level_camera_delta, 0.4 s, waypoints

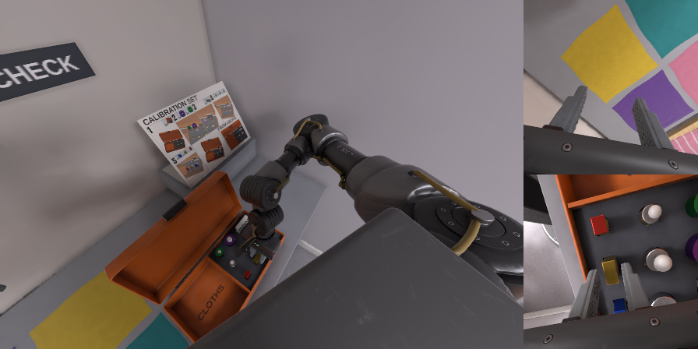R -14 623 190, -12 98 -17, -83 0 55, 28. L -506 388 27, 0 100 0, 2 0 -100, 58. Base. Head -30 48. Camera 709, 0 74 67, 100 0 0

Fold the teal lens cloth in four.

R506435529508501495509 L500500500 B500500500
